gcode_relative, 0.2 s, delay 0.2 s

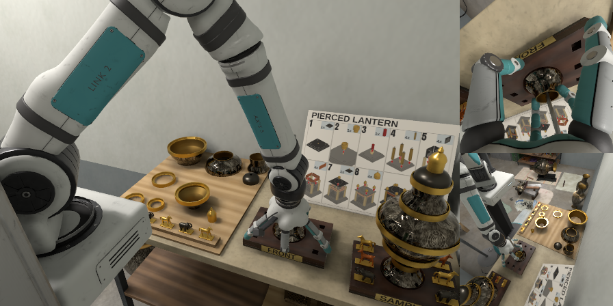R 432 -317 55, 29 3 -96, 95 11 30, 80, tips 0 -46 146, 102 -33 138, 30 38 146, -30 38 146, -102 -33 138. Base. Camera -187 -435 641, 80 36 -48, 38 -92 -5

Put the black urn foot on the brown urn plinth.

G91 G1 X-1.7 Y0.1 Z0.1 A0.0 B0.0 C0.0 S85.2
M100 (thumb) 0.0 -2.5 0.6
M100 (index) 3.9 -0.8 -3.5
M100 (middle) 1.1 1.6 0.6
M100 (ring) -1.3 1.7 0.1
M100 (little) -2.1 -0.5 -1.6
